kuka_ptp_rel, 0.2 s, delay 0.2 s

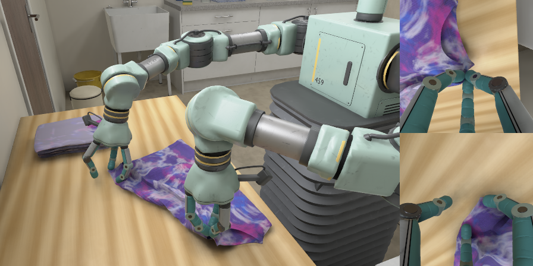R joints 89 7 -98 43 -115 82 3, 715 -79 21, 26 5 -96, -95 -18 -27, 55, tips 0 -33 146, 31 19 147, -32 18 147. L joints 86 38 -81 87 -134 119 109, 557 238 65, 0 0 -100, -19 98 0, 0, tips 0 6 148, 8 -7 147, -7 -1 146. Torso joints 263. Base. Camera 731 632 509, -31 -82 -49, -93 36 0

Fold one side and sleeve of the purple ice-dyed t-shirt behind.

R: PTP_REL {A1 0.07, A2 -0.05, A3 0.04, A4 -0.60, A5 0.19, A6 0.09, A7 -0.63}
R: GRIP(53.2)
R: SET_index({index_x -2.4, index_y -2.1, index_z 0.5})
R: SET_middle({middle_x 1.0, middle_y -0.8, middle_z -0.2})
L: GRIP(24.8)
